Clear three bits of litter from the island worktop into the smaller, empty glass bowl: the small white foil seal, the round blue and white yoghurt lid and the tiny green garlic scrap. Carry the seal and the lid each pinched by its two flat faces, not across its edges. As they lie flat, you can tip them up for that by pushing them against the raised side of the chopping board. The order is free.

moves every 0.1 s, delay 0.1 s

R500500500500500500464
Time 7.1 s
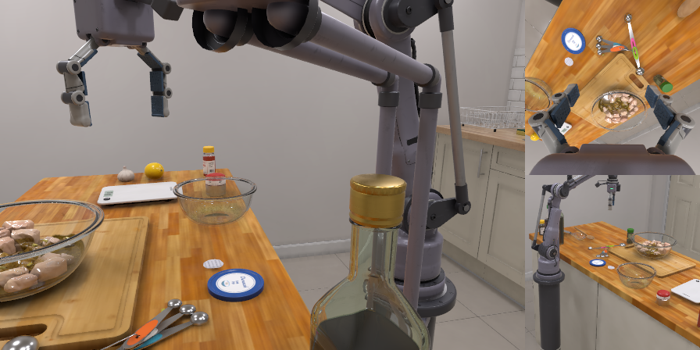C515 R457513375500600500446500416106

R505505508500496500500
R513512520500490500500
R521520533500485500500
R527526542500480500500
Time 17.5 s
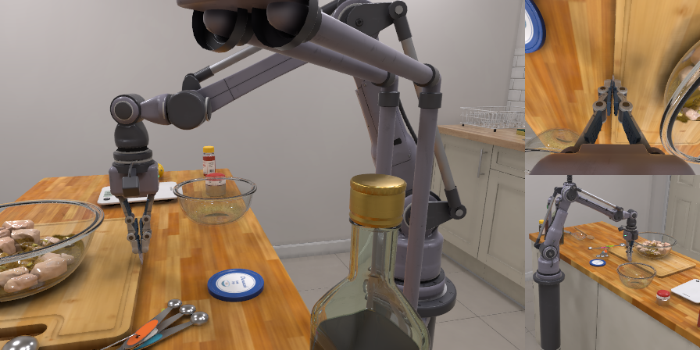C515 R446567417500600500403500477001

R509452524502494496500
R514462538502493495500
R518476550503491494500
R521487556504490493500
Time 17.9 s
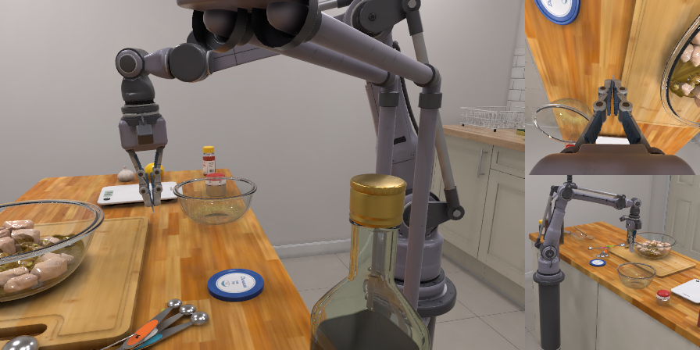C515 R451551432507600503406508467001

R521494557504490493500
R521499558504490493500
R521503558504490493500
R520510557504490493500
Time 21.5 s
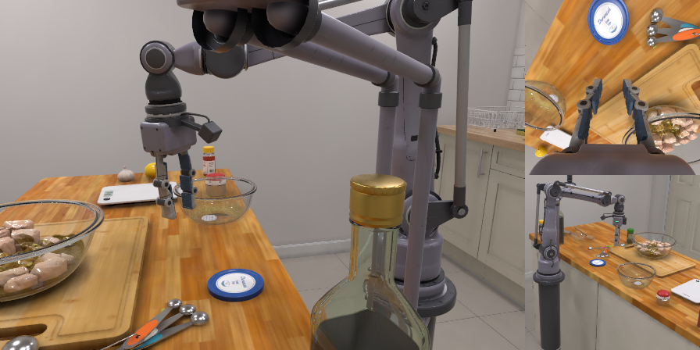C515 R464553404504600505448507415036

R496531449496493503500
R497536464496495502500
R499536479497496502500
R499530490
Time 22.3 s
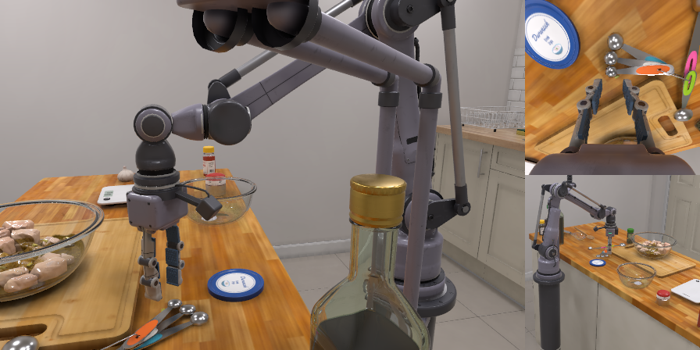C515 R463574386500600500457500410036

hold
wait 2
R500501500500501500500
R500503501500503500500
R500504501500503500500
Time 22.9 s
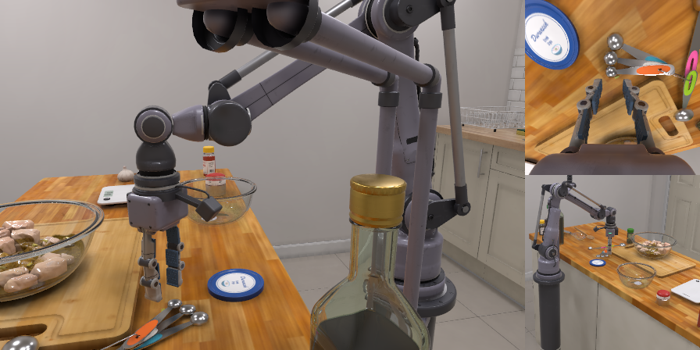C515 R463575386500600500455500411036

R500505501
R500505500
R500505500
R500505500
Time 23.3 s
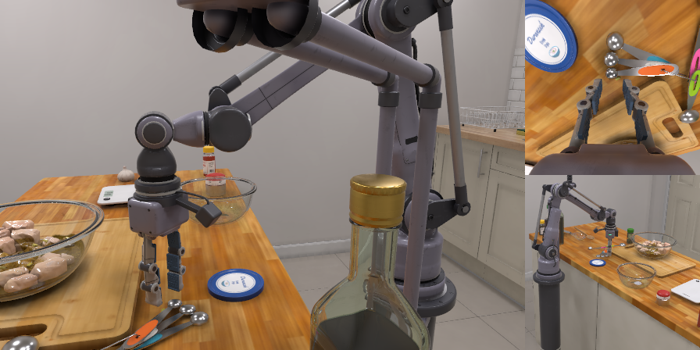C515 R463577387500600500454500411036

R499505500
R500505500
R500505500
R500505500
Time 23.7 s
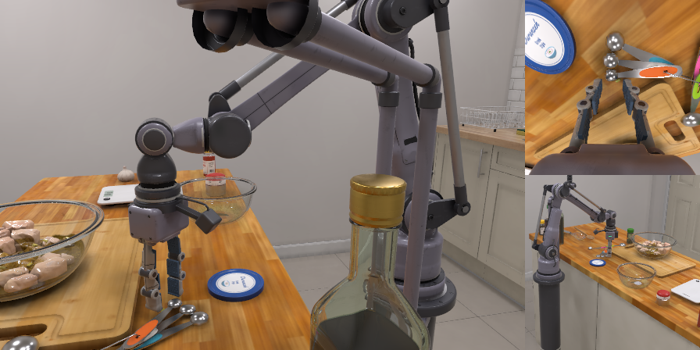C515 R463579387500600500454500411036

R500504500
R500504500
R500503500
R500502500
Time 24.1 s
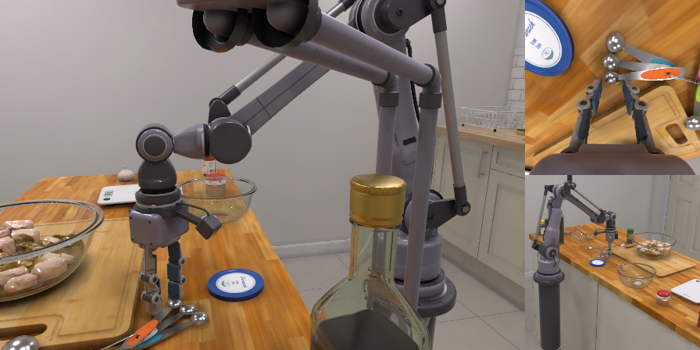C515 R463581387500600500454500411036

R500502500
R500503500
R500500500
hold
hold
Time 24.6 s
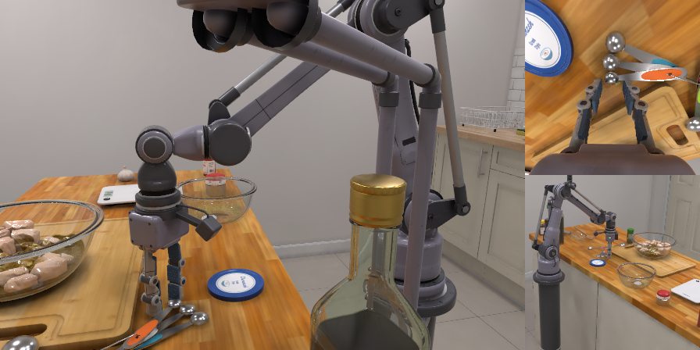C515 R463581387500600500454500411036

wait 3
R501500504
R502500507500501500500
R502501509
R502501509
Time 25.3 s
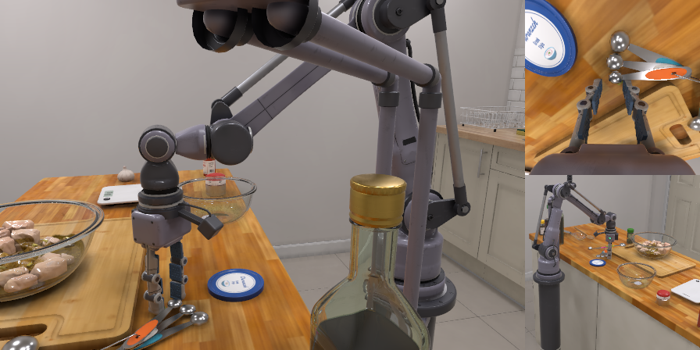C515 R464581389500600500453500412036

R502500509
R503500509
R503501509
R502501509
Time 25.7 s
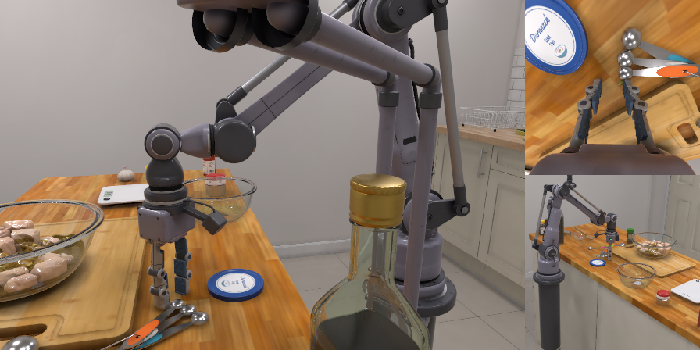C515 R465581393500600500453500412035

R502500509
R502500508
R502501508
R502501507
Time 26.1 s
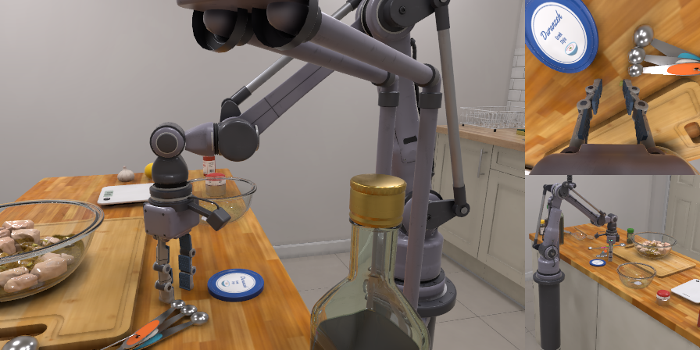C515 R466581397500600500453500412035

R500500498
R498500488
R499500489
hold
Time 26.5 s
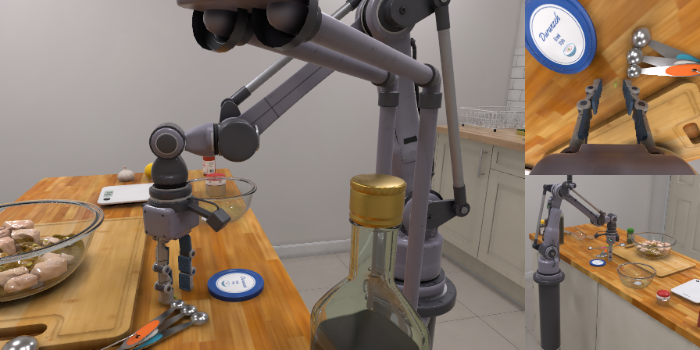C515 R465581394500600500453500412036

R500500499
hold
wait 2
R499500499499508500479
R499501499499515500500
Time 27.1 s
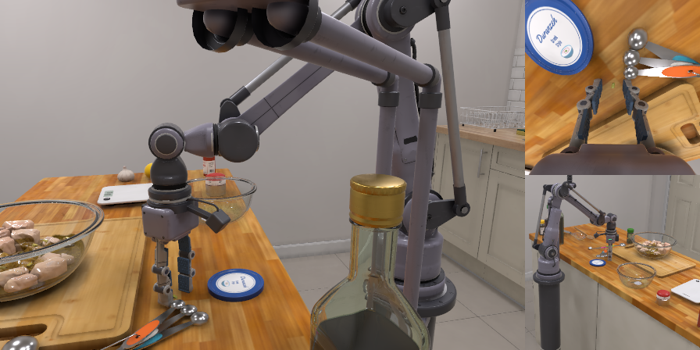C515 R465581394500600500452500412036

R500502499500511500500
R500504499500504500500
hold
R500504499
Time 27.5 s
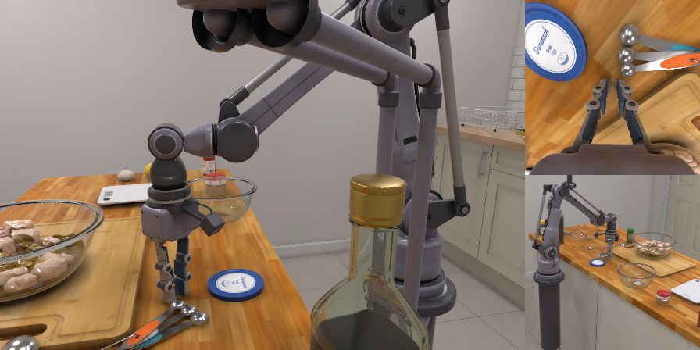C515 R465581394500600500441500419015

hold
hold
R500504499500500500493
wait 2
R500503500499500501503
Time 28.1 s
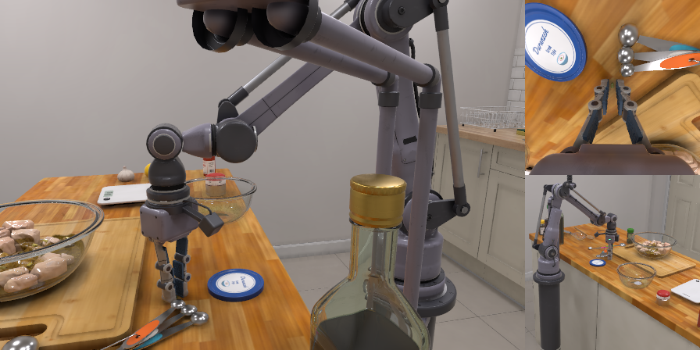C515 R465582393500600500441500420006

hold
R500503500500500500500
hold
hold
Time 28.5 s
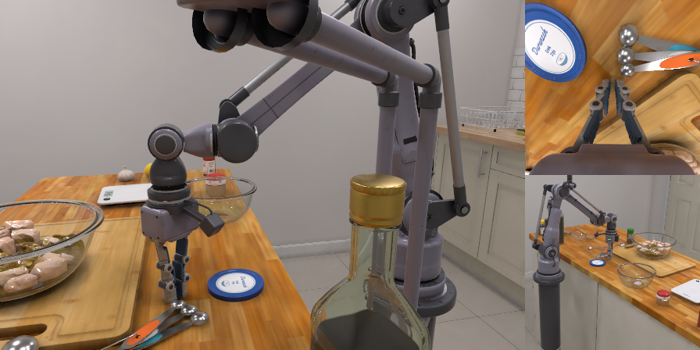C515 R465582393500600500441500420008

hold
hold
R500503500500500500497
hold
hold
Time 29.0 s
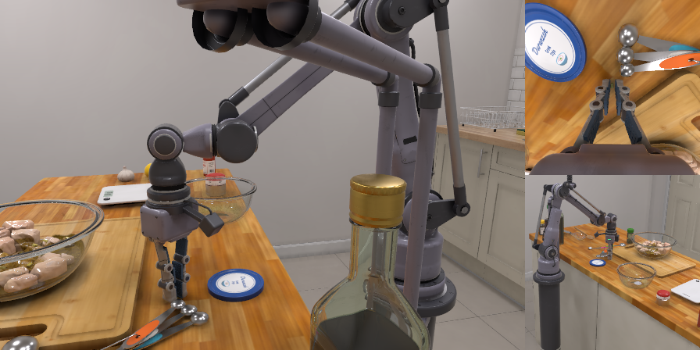C515 R465582394500600500441500420005

R500503500
hold
hold
R500488502
R501472505500499500500
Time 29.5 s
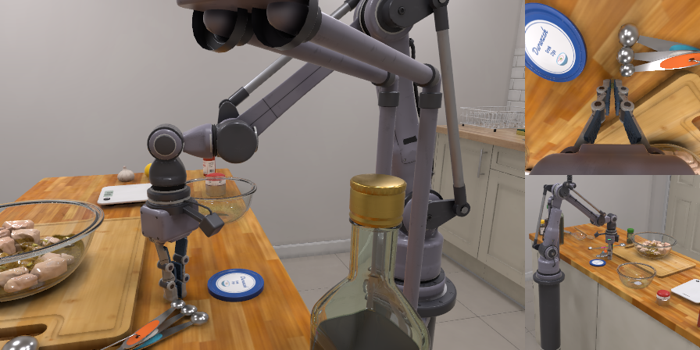C515 R465580394500600500441500420005

R502458512500498500500
R502450521500497500500
R504457536500495500500
R506469549500494500500
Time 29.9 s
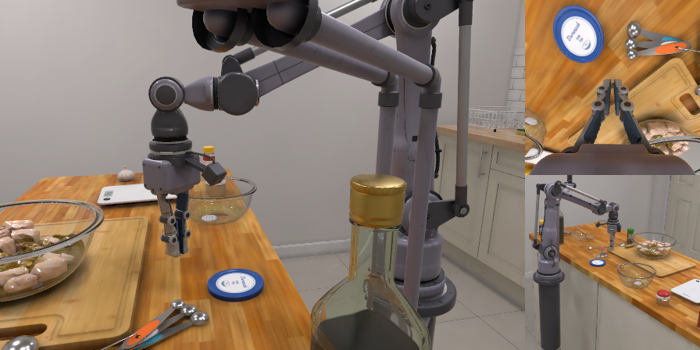C515 R466561403500600500444500417005

R506480557500494500500
R506488561501494500500
R507494561501494500500
R508497562501494500500
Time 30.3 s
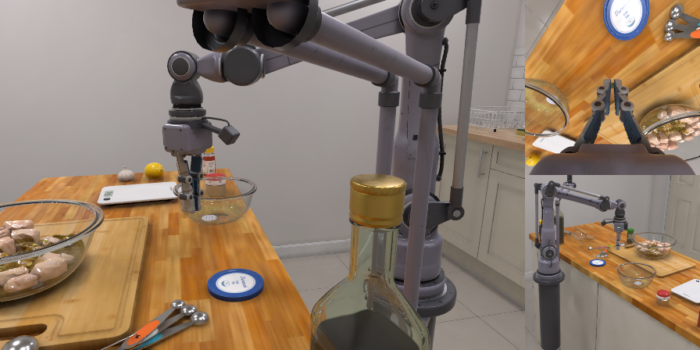C515 R469554429500600499452499412005

R507500561501494500500
R506502561501494500500
R506505562501494500500
R507508561501494500500
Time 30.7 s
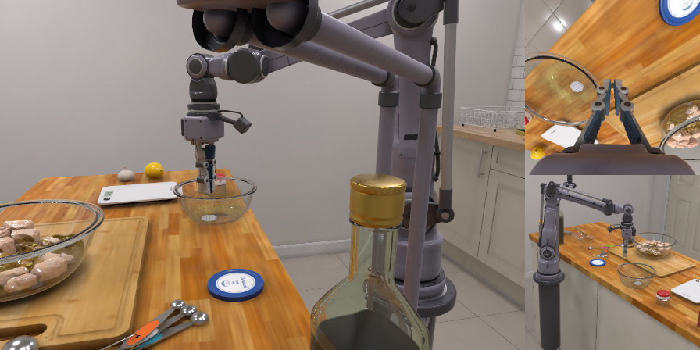C515 R472555456500600499460499408005

R507515560501494500500
R506522556501495500500
R505530545501495500500
R503535532501496500500
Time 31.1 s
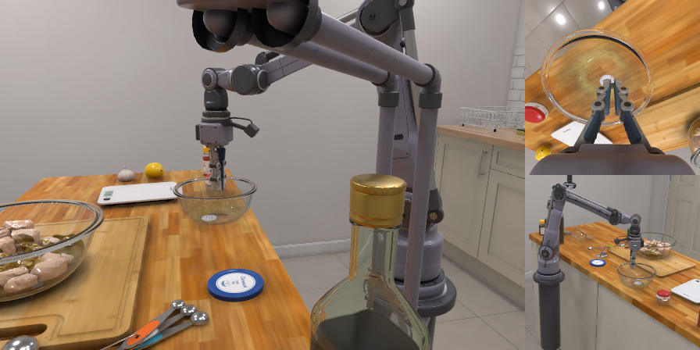C515 R475564479500600499468499405005

R502535520501498500500
R501531510501498500500
R500523505
R500514503
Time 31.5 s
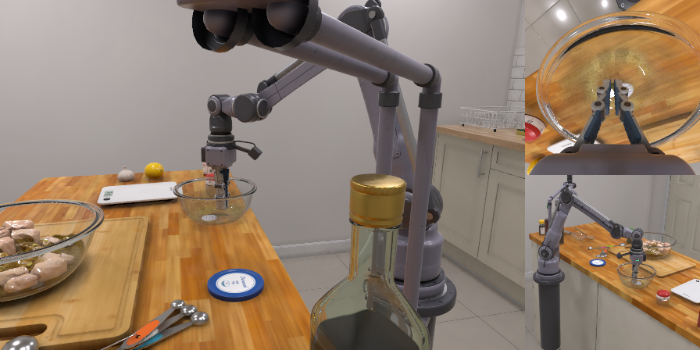C515 R475578485500600499471499404005

R500507501
hold
hold
hold
R500500500500500500534
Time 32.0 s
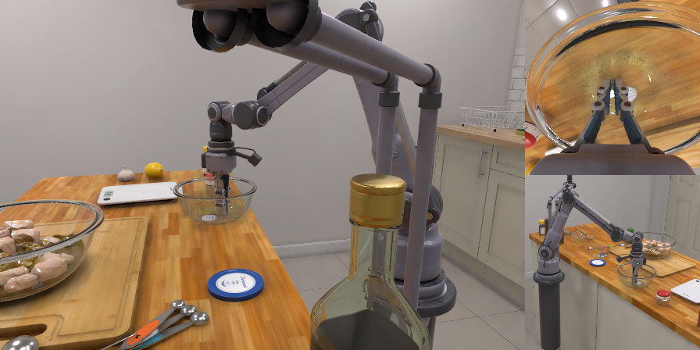C515 R475580486500600500471500404005

hold
hold
hold
hold
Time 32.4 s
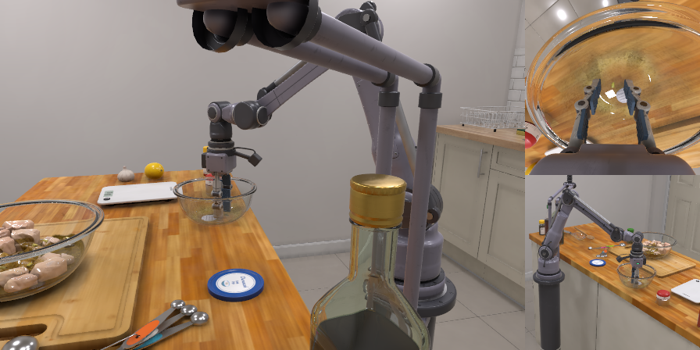C515 R475580486500600500471500404040

hold
R501492498
R501478496
R503464490500498500500
R506453483500497500500
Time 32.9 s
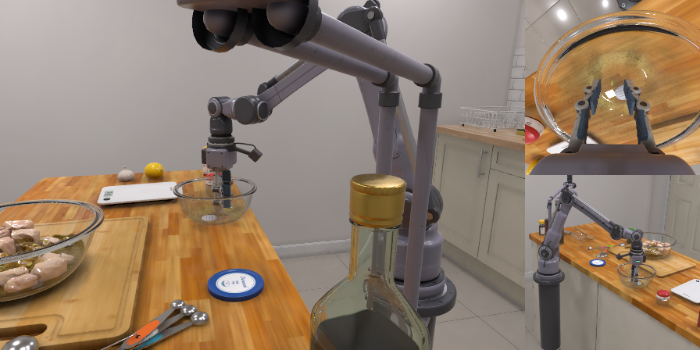C515 R476573484500600500471500404040

R510454471500497500500
R515464458500496500500
R518476448500495500500
R519485443500495500500
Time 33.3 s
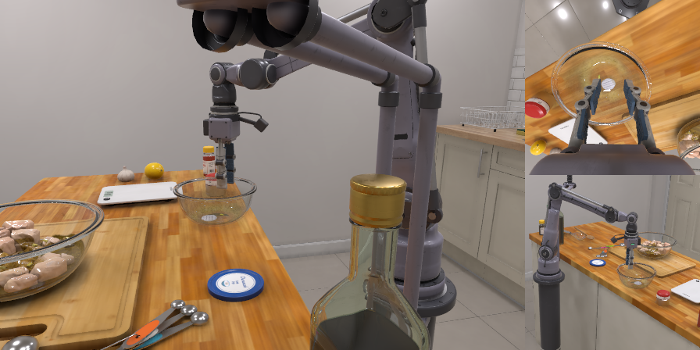C515 R481555469500600500477500403040

R520492443500495500500
R520495442499495500500
R520498441499495500500
R520500441499495500500
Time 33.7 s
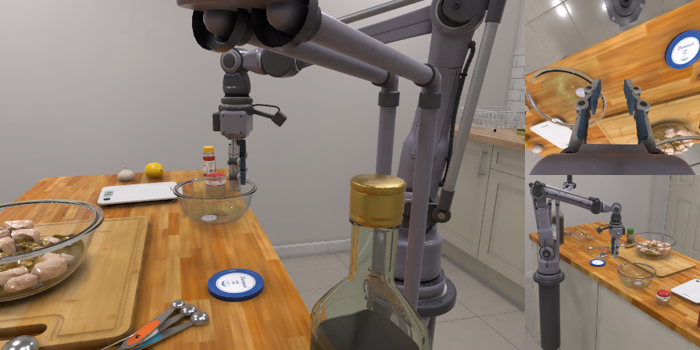C515 R490551444500600500484500401040

R520503441499495500500
R520506442499495499500
R519511443499495499500
R519517444499495500500
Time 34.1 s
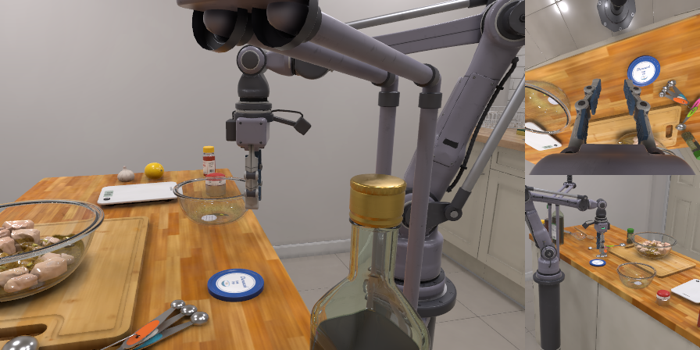C515 R498553418500600501492501400040

R517525451499495500500
R513532461498496500500
R508535473498497500500
R504534485
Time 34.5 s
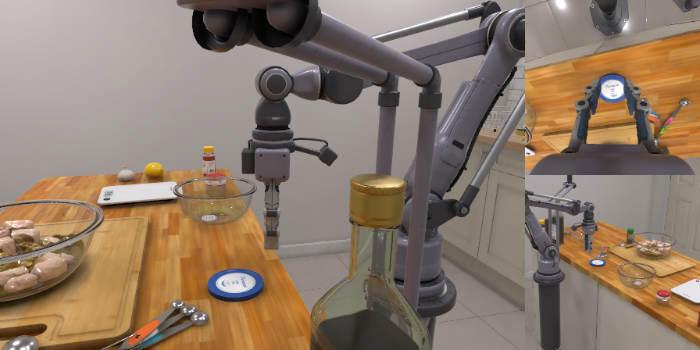C515 R505565399500600500499500400040

R502527492
R501519496
R501511498500499500500
hold
